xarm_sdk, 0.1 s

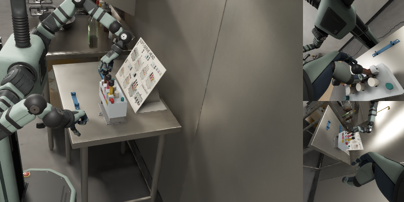R 342 -382 1118, 34 16 -93, 30 91 27, 28, tips 13 11 104, 13 67 106, 5 37 62, -8 34 55. L 420 134 1085, 0 0 -100, 84 55 0, 33, tips 13 -16 104, 20 -63 106, 5 -62 105, -9 -35 51. Base. Camera 449 -1409 1954, 12 82 -56, 99 -8 10
right.set_servo_cartesian([342.1, -381.9, 1118.2, 163.5, 15.2, 157.2])
right.set_gripper_position(297)
right.move_thumb(12.5, 11.3, 104.4)
right.move_index(12.7, 67.4, 105.7)
right.move_middle(4.8, 36.7, 62.1)
right.move_ring(-8.3, 33.7, 55.3)
left.set_servo_cartesian([420.5, 134.1, 1084.9, -179.9, 0.0, 123.0])
left.set_gripper_position(351)
left.move_thumb(12.7, -16.4, 104.5)
left.move_index(19.9, -62.5, 105.6)
left.move_middle(4.9, -62.0, 105.2)
left.move_ring(-8.8, -35.3, 50.8)
base.move(0.0, 0.0, 0.0)

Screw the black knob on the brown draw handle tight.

right.set_servo_cartesian([341.3, -383.4, 1117.8, 163.4, 15.1, 157.1])
right.set_gripper_position(304)
right.move_thumb(12.5, 10.9, 104.4)
right.move_index(12.7, 66.7, 105.3)
right.move_middle(4.8, 37.1, 61.5)
right.move_ring(-8.3, 33.9, 55.1)
left.set_servo_cartesian([419.6, 131.9, 1085.5, -179.9, -0.1, 149.5])
left.set_gripper_position(349)
left.move_thumb(12.3, -16.7, 104.5)
left.move_index(19.9, -62.6, 105.6)
left.move_middle(4.9, -62.1, 105.1)
left.move_ring(-8.8, -34.3, 54.8)
